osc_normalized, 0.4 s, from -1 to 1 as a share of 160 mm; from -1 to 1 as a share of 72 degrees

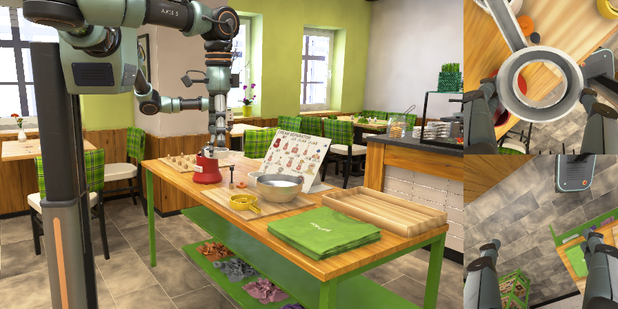R 392 -430 440, 0 0 -100, 0 100 0, 126, tips 0 -75 146, 12 74 147, -12 74 147. L 442 506 205, 0 0 -100, -43 -90 0, 114, tips 0 65 147, 12 -66 147, -12 -65 147. Base. Camera 338 -1234 562, 10 97 -21, 99 -10 0

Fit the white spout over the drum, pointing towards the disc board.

[0.000, 0.000, 0.000, 0.000, 0.000, 0.000, -1.00, 0.000, 0.000, 0.000, 0.000, 0.000, 0.000, 0.000, 0.000, 0.000, -0.057, 0.251, 0.167, -0.001, -0.004, 0.379, -0.57, 0.000, 0.000, 0.000, 0.000, 0.000, 0.000, 0.000, 0.000, 0.000, 0.000, 0.000, 0.000]
